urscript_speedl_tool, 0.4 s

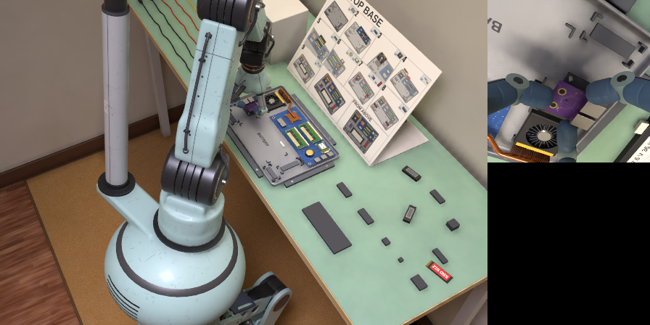R 21 1170 1143, -1 100 3, -48 -3 88, 32, tips 0 -22 131, 22 11 132, -22 11 133. Base. Camera 1199, 0 78 63, 100 0 0

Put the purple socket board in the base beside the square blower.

speedl(in_tool([0.007, 0.013, 0.021, 0.00, 0.00, 0.00]), a=5)
rq_move(224)
set_thumb([0.000, 0.000, 0.000])
set_index([0.000, 0.000, 0.000])
set_middle([0.000, 0.000, 0.000])
set_base([0.000, 0.000, 0.000])
